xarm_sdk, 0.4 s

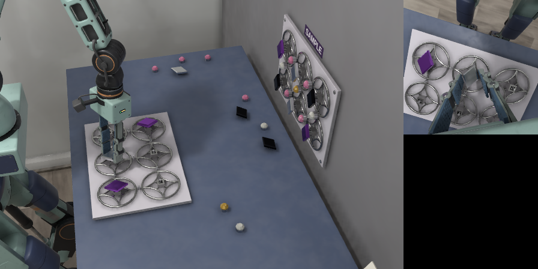R 308 -14 57, -11 -7 -99, -54 84 0, 40. Base. Camera 339 -1037 1010, 15 73 -67, 98 -22 -1
arm.set_servo_cartesian([308.1, -14.1, 57.4, 180.0, -7.7, -147.4])
arm.set_gripper_position(246)
base.move(0.0, 0.0, 0.0)

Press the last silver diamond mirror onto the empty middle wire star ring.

arm.set_servo_cartesian([308.2, -14.0, 73.6, 179.9, -7.7, -147.3])
arm.set_gripper_position(253)
base.move(-0.2, -0.2, 0.0)
